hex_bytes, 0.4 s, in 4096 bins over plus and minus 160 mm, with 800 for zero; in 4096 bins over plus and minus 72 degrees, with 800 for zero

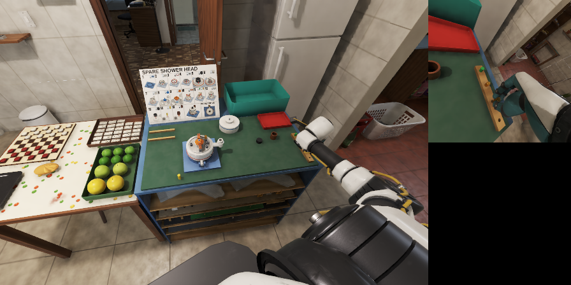R 446 642 571, 0 100 0, 65 -1 76, 3, tips 15 36 124, 24 53 126, 7 55 125, -10 40 63, -21 39 57. Base. Camera 701, 0 74 68, 100 0 0

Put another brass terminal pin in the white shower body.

9FE5EC50F7FC8037F2FFF8088227F580080080080080080080180B7EC7F980D7EE800800800
